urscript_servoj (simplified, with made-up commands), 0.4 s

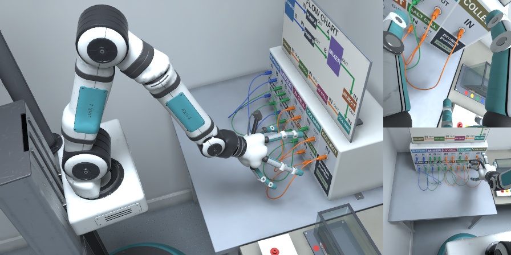R joints 12 15 143 -12 -32 114, 574 -84 207, 81 -7 -58, -26 -93 -25, 158, tips 0 -90 146, 86 -28 146, 53 73 147, -53 73 146, -86 -28 147. Torso joints 714. Camera 163 -771 1170, 16 68 -72, 94 -33 -10
servoj([0.2163, 0.2541, 2.4946, -0.2077, -0.5595, 1.9853])
rq_move(0)
set_thumb([0.000, -0.090, 0.146])
set_index([0.086, -0.028, 0.146])
set_middle([0.053, 0.073, 0.147])
set_ring([-0.053, 0.073, 0.146])
set_little([-0.086, -0.028, 0.147])
set_torso([0.714])

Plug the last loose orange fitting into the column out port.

halt
